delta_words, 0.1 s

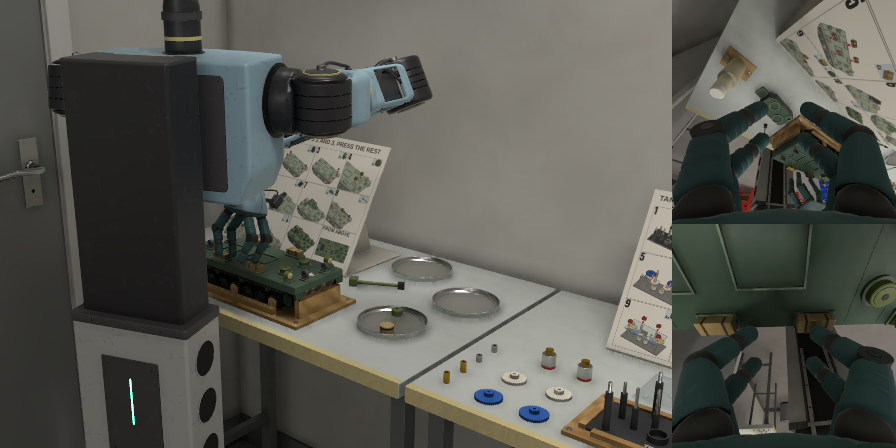R -194 560 1570, -19 95 -24, 74 -2 -67, 48, tips 18 -32 131, 19 32 129, -19 32 131, -19 -32 131. L -270 467 1961, 1 97 -24, 100 -1 2, 30, tips 19 23 131, 19 -23 131, -19 -23 131, -19 23 131. Base. Camera 1449, 0 30 95, 100 0 0

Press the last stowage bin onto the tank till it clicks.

R down 5 tipleft 1 open 1t500500500i500500503m500500500r500500500 L away 1 tipaway 0 close 1t500499500i500500500m500500500r500500500 B500500500
